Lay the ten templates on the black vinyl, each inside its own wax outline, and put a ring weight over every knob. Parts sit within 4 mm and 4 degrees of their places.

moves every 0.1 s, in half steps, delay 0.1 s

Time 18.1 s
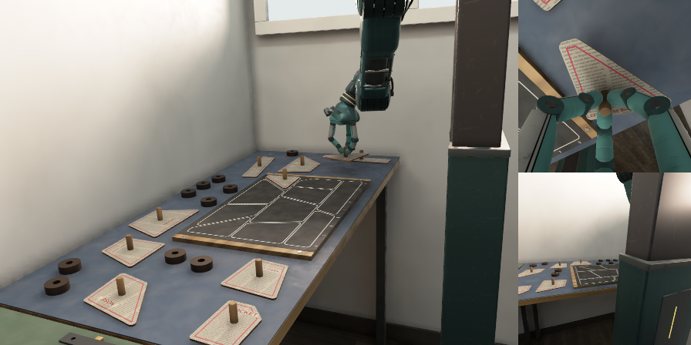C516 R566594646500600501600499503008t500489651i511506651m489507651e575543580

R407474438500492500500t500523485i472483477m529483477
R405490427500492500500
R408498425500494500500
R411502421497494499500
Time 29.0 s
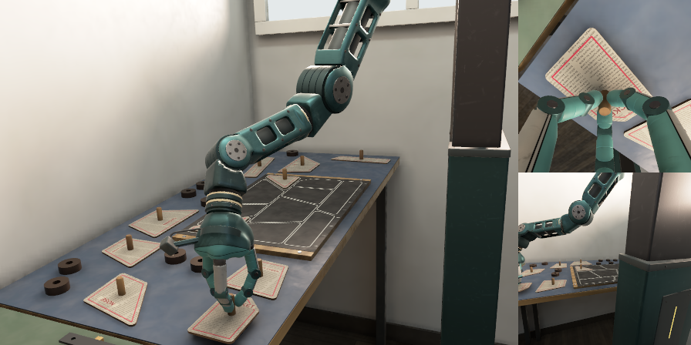C516 R481605432501600500516500599008t500488651i510506651m489507651e531527490

R461418543504480495500t500518489i478487484m523487484
R455422564504476495500t500520488i475486481m525485482
R453442586502474496500t500522486i473484478m528484479
R454464600501474497500t500523485i472484477m529483477
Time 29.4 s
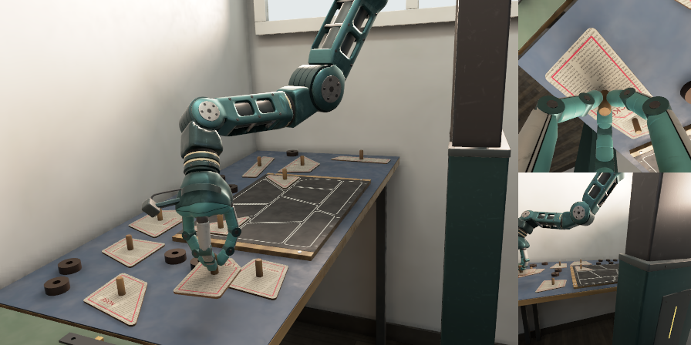C516 R475591440503600502504498600008t500488651i510506651m489507651e528526494

R458482611501474497500
R461492614502474499500
R465502614500474500500t500521487i474485480m526485480
R468510614500476500500t500519489i476486483m524486483
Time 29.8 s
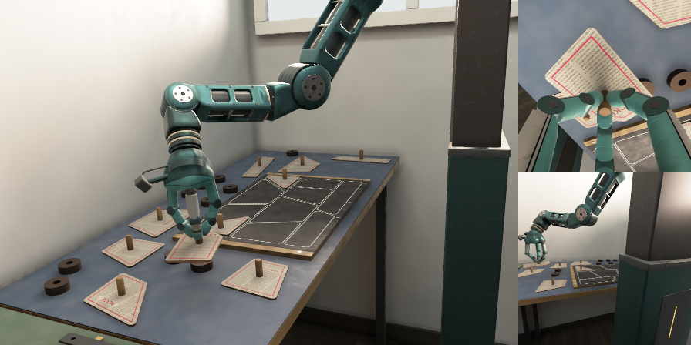C516 R465586464503600502483498598007t500489651i510506651m489506651e522526503

R471514615500476500500t500516491i479488486m521488486
R473514616500478500500
R477514618500478500500t500518490i478487484m523487484
R483514619500478500500t500517491i479488486m521487486
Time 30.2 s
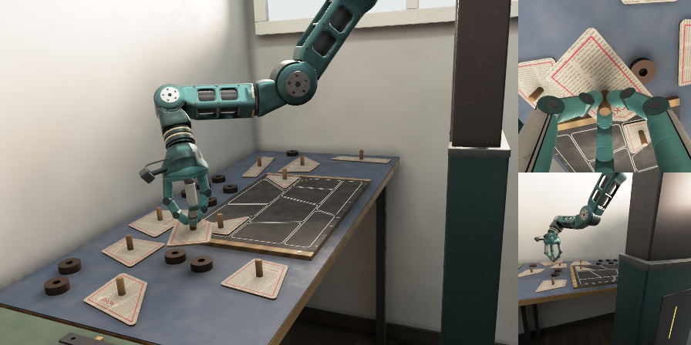C516 R459589488503600502467499594008t500488651i510506651m489507651e517524513

R485514620500476500500
R489512618500478500500t500518490i478487485m522487485
R493510617501478502500t500520488i476486482m525486482
R496510618501478502500t500522487i473485480m527484480
